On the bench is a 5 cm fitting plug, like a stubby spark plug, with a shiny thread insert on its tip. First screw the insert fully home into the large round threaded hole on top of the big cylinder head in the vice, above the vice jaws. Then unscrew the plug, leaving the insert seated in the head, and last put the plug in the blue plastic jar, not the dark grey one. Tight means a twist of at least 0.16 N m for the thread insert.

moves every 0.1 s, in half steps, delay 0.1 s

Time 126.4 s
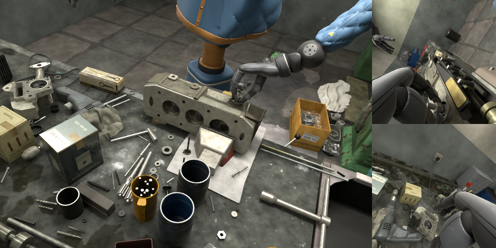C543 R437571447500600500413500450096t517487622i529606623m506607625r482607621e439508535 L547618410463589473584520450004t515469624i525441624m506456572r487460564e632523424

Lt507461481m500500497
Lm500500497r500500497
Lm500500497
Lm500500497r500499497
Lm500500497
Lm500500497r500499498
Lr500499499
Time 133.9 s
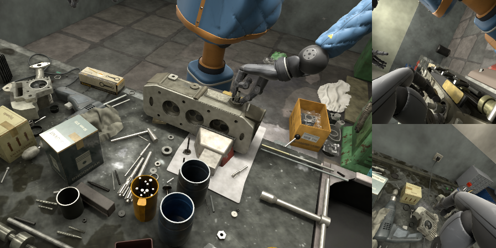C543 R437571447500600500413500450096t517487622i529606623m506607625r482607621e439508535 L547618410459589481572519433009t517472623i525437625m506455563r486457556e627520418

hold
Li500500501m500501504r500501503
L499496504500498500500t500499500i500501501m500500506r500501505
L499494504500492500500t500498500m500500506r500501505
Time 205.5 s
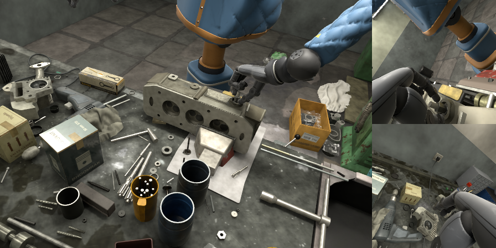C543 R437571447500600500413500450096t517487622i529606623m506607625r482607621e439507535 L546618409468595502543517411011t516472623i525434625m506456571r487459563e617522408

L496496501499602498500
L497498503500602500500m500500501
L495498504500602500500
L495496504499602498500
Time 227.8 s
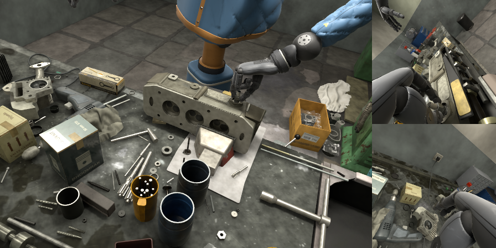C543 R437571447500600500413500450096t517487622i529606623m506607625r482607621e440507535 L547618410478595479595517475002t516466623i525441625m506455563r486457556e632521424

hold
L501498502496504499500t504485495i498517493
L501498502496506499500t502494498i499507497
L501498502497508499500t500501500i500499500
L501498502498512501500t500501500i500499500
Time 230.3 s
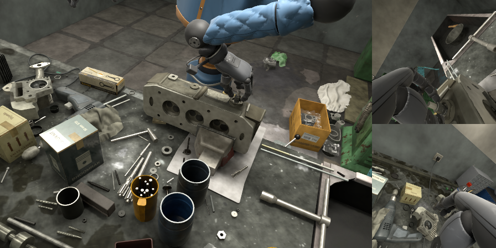C543 R437571447500600500413500450096t517487622i529606623m506607625r482607621e439507535 L546618411526595518411516544010t517472623i525435625m506456575r487460567e574540392

L502498506498600501500e485498499
L502498506500594500500
L502498506500570500500
L503496503498540501500
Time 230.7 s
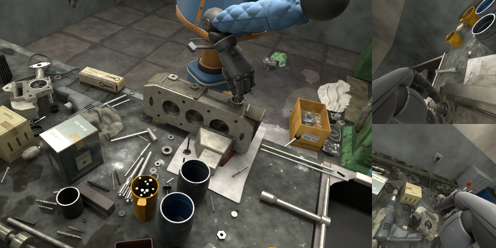C543 R437571447500600500413500450096t517487622i529606623m506607625r482607621e440507535 L547618411532595496463516592010t517472623i525435625m506456575r487460567e571539391

L501498502498518501500
hold
hold
hold
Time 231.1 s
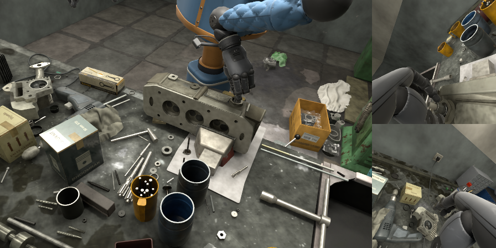C543 R437571447500600500413500450096t517487622i529606623m506607625r482607621e440507535 L547618411531595492475517595010t517472623i525435625m506456575r487460567e572539392

Lt500498500i500503500
Lt500496500i499505500
hold
Lt500496500i500505500
Li500501500
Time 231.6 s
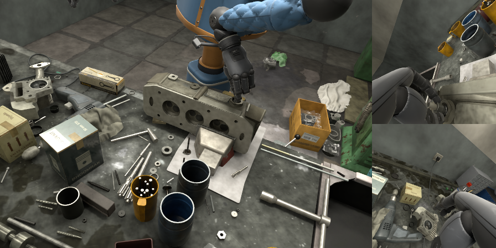C543 R437571447500600500413500450096t517487622i529606623m506607625r482607621e440507535 L547618411531595492475517595005t517468623i525439625m506456575r487460567e572539392

Li500504499
L503496503t501492497i499511496m500500497r500500498
Lt502485495i499517493r500500497
L501498504t502484494i498518492m500500497
Lt502484495i498518493m500500497r500500497
Lt503484495m500500497r500500497
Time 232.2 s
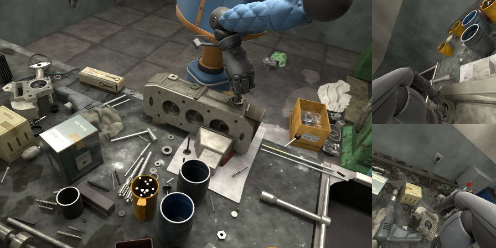C543 R437571447500600500413500450096t517487622i529606623m506607625r482607621e440507535 L547618411531595492475517595002t516467623i525441624m506456572r487460564e573539392

Lm500500497
Lm500500497r500500497
L501496504500496500500
L501496504500490500500m500500497r500500497
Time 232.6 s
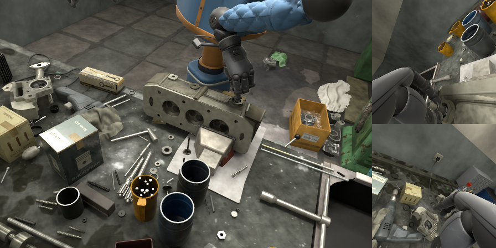C543 R437571447500600500413500450096t517487622i529606623m506607625r482607621e439507535 L547618411531595492475517595001t516466623i525441625m506456569r487460561e572539392

L501496504500480500500
L501496504500468500500t504486496i499516494m500500497r500499498
L501496502500450500500t504485495i498518493
L501496502500436500500m500499498r500499499
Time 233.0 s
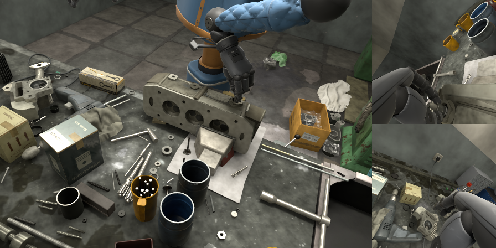C543 R437571447500600500413500450096t517487622i529606623m506607625r482607621e439507535 L547618411531595496461517590001t515466623i525440625m506456566r487459558e572540392

L501496502500422500500r500499499e495490497
L501496502500410500500t505486495i499516493m500499499r500499499
L501496502500406500500t505484495i499518493r500499499
L501496502501406502500
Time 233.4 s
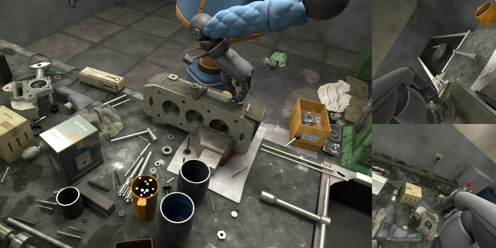C543 R437571447500600500413500450096t517487622i529606623m506607625r482607621e439507535 L546618411528595514417517553002t515466623i525441625m506455564r487458557e571538391

L501496502501406502500
L501496502500408500500
L501496502500408500500
L503496501501406502500
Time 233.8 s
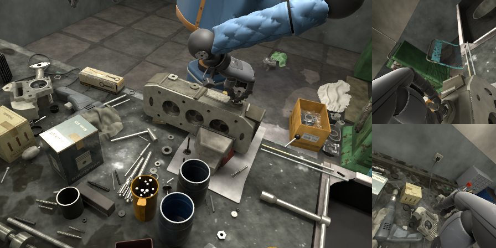C543 R438571447500600500413500450096t517487622i529606623m506607625r482607621e439507535 L546618411512595529403517485002t516466623i525441625m506455563r486457556e579537392

L503496501501406502500
L503496501501408502500
L503498503501408502500t504490497i499513495
L501498504500408500500
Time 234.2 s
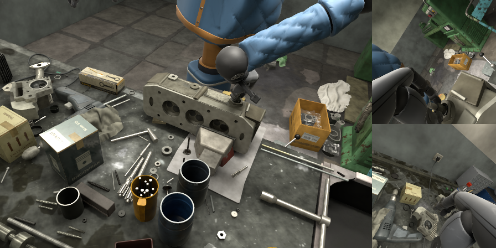C543 R437571447500600500413500450096t517487622i529606623m506607625r482607621e439507535 L546618410489595529437516424002t516466623i525440625m506455563r486457556e593533395

L501496504500408500500t504492498i499511496
L503496503501408502500t503490497i499512495
L503498503499406503500t503489497i499513495e573470543
L501498504498406501500t503488496
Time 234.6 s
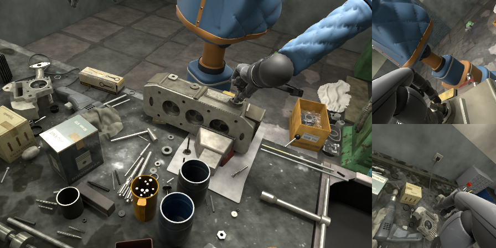C543 R437571447500600500413500450096t517487622i529606623m506607625r482607621e439507535 L546618410473595515503517401003t517467623i525440625m506455563r486457556e608526402

L501496504498408501500t504486496i499516494
L501498504499408503500t504484495i499517493e561478556
L501498504499406503500t504487496i499515494
L501496504500410500500t503489497i499513495
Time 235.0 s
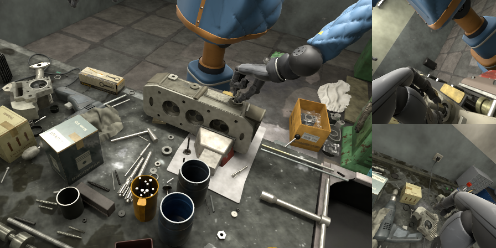C543 R437571447500600500413500450096t517487622i529606623m506607625r482607621e439507535 L546618410470595493568516428002t516467623i525441625m506455563r486457556e623520414

L501496504500434500500t503494498i499508497
L501498502498460501500
L501498502498480501500
hold
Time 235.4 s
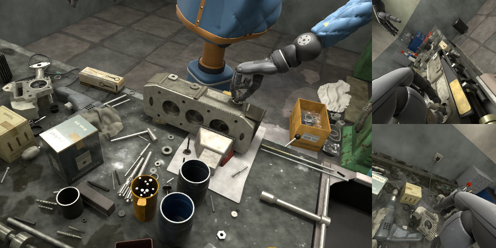C543 R437571447500600500413500450096t517487622i529606623m506607625r482607621e439507535 L547618410477595479594516472003t516467623i525440625m506455563r486457556e631520423

Lt503492498i499509497
Lt503490497i499511496
Lt502492498i499509497
L503498501500502500500t501497499i500503499
Lt500501500i500499500
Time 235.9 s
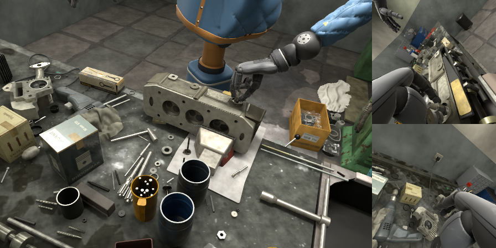C543 R437571447500600500413500450096t517487622i529606623m506607625r482607621e440507535 L547618410478595478595516474003t517467623i525440625m506455563r486457556e632521424

L503496501500506500500t500502500i500499500
L501496502500510500500t500503500i500498500
L500498500498518501500t500503500i500498500
L500498500498532501500t500502500
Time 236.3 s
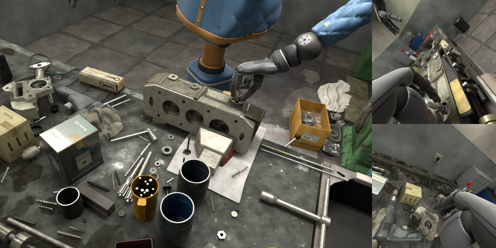C543 R437571447500600500413500450096t517487622i529606623m506607625r482607621e440507535 L547617410477595479594517470006t516469623i525438625m506455563r486457556e631520423

L500496500500560500500e465498459
L498496501500588500500
L498498501500600500500i500499500m500501505r500502504
L498498501499600498500t500501501m500500506r500502506
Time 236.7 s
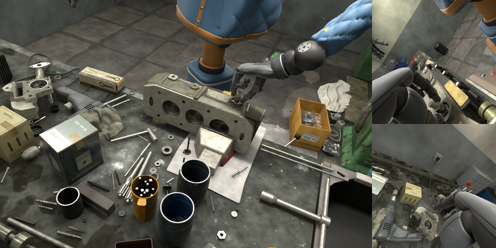C543 R437571447500600500413500450096t517487622i529606623m506607625r482607621e439507535 L546617409469595491571517432009t516471623i525436625m506455563r486457556e624520415

L498498501499600498500m500500506r500502506
L497498503499602498500m500500505r500500504
L497498503500602500500t501501500m500501504r500500503
L494496502500600500500m500501504r500500503
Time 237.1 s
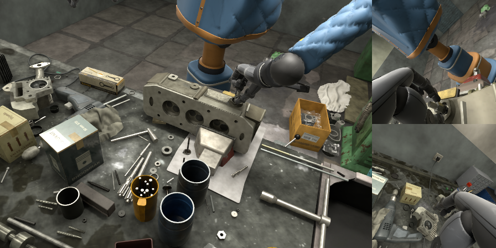C543 R437571447500600500413500450096t517487622i529606623m506607625r482607621e439507535 L546618410472595515503516401010t516472624i525435625m506455570r487460563e609526402

L495496504499600498500
L495498504499602498500m500500502r500500502e418526470
L496498506500602500500
L496496506498602501500
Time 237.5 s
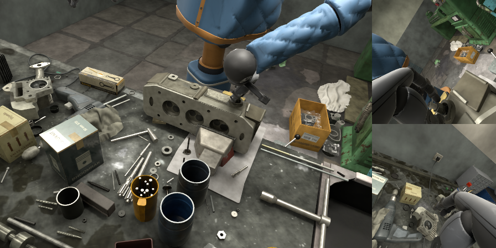C543 R437571447500600500413500450096t517487622i529606623m506607625r482607621e439507535 L546618410490595531433517428010t517472623i525435625m506456574r487460566e591534395

L498496507498602501500
L498496507500602500500
L499498509499600498500
L499498509497600499500e456508496
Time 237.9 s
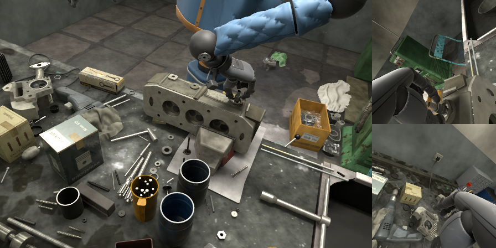C543 R437571447500600500413500450096t517487622i529606623m506607625r482607621e439507535 L546617411514595528401516497010t517472623i525435625m506456575r487460566e578538392

L501498508498600501500e468506498
L502496506500600500500e483506499
L504498505500600500500
L502498506498594501500
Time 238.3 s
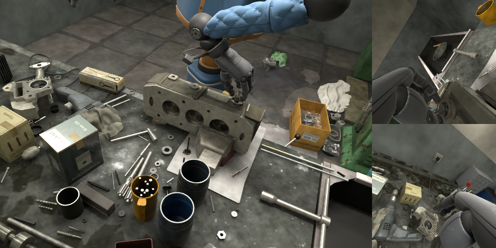C543 R437571447500600500413500450096t517487622i529606623m506607625r482607621e440507535 L546617411530595510428516567010t517472623i525435625m506456575r487460566e572539392

L502498506498568501500
L501498504500540500500
L501496502500520500500
hold
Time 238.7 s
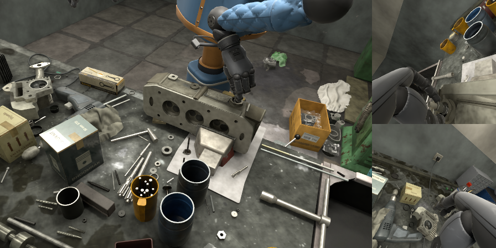C543 R437571447500600500413500450096t517487622i529606623m506607625r482607621e440507535 L547617411531595493473516595010t517472623i525435625m506456575r487460566e573540392

hold
hold
Lt500495500i500506500
L501498502
Li500506500
